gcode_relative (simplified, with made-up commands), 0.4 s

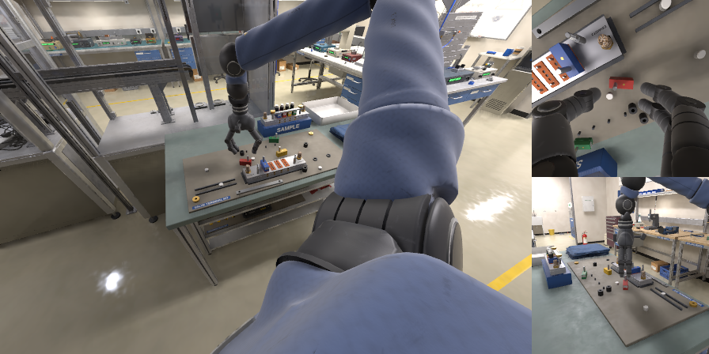R 636 -510 101, 0 -1 -100, 84 55 -1, 64, tips 0 -44 176, 15 42 178, -15 43 178. Base. Head -48 44. Camera 109 -69 586, 48 -53 -70, -74 -67 0

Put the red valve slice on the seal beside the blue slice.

G91 G1 X0.2 Y0.4 Z-9.0 A0.4 B-0.3 C0.0 S64.4
